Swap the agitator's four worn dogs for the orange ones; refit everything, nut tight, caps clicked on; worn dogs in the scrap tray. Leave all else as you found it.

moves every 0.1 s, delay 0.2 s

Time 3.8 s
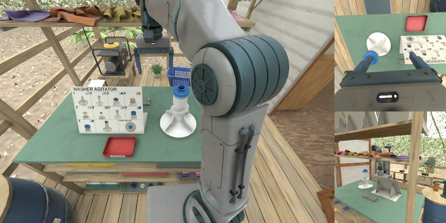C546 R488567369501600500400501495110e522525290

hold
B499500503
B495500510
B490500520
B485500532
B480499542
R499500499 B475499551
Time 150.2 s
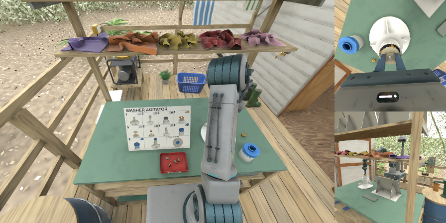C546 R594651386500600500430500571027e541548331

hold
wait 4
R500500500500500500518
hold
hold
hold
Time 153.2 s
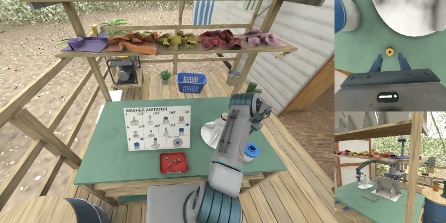C546 R642696386500600499453500588045e578591346

hold
hold
hold
hold
R499506499
R499512499
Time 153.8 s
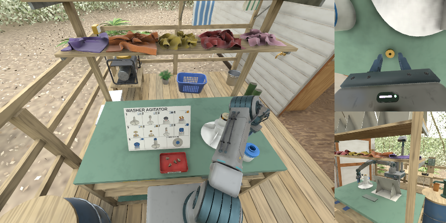C546 R643700386500600500453500588045e579595346

R499515499
R500513500
R500508500
hold
hold
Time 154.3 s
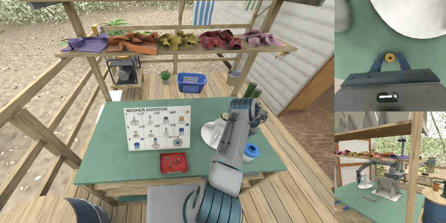C546 R642706386500600499453500588045e580598347

R500500499500501500460
R500500499500500500460
R500500500500500500461
hold
hold
hold
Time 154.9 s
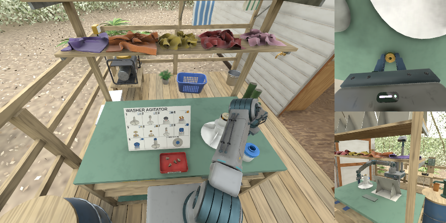C546 R642706386500600500453500588028e580598347

R500488500500498500500
R499475500500495500500
R497466500500486500500
R494465499500475500500
R491462500500464500500
R489459500500456500500
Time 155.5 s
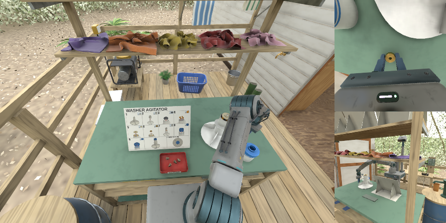C546 R642698386500600500445500583028e579592346

R488458500500452500500e492465488
R486459500500451500500
R482461500500451500500
R479462500500451500500
R476464500500451500500
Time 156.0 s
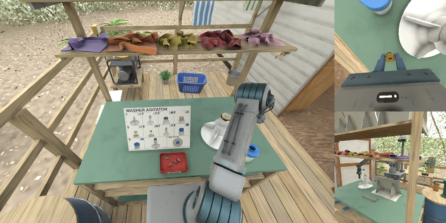C546 R636677386500600500402500521028e575574339

R473466500499451500500
R471467500499451500500
R471466500500451500500
R470468500501451500500
R468471499500451500500
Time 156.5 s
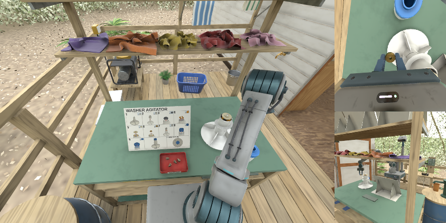C546 R623658386500600499423500436028e570557330

R464478499500451500500
R461484500500452500500e486483485
R461490500500454500500
R464494500500459500500
R476501500500473500500
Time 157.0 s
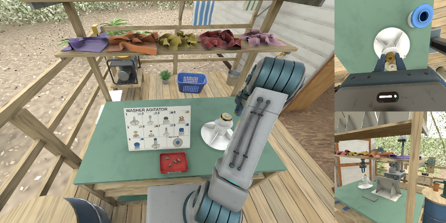C546 R606645386500600500501500400028e564544320

R488508500500486501500
R495508500
R499503499500499500500
hold
R500499500500500500500
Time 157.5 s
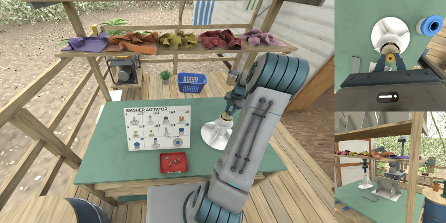C546 R594646386500600500543500410028e562542317

hold
R500501501
R500502501
R500503501
R501504500
